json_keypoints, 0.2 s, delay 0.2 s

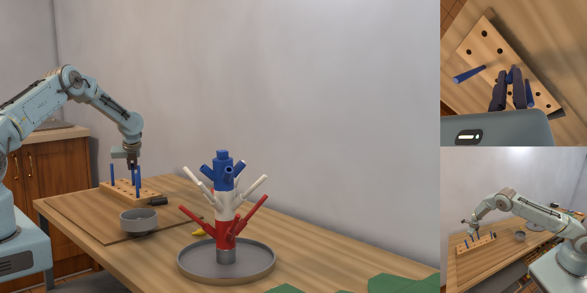R 657 423 112, 21 37 -91, 87 -49 0, 10. Base. Camera -105 -1153 521, 58 79 -20, 80 -60 -3
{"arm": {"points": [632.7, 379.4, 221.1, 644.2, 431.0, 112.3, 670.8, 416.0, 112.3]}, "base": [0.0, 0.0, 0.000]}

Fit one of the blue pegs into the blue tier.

{"arm": {"points": [630.7, 378.5, 260.6, 646.8, 427.4, 151.8, 664.3, 417.6, 151.8]}}
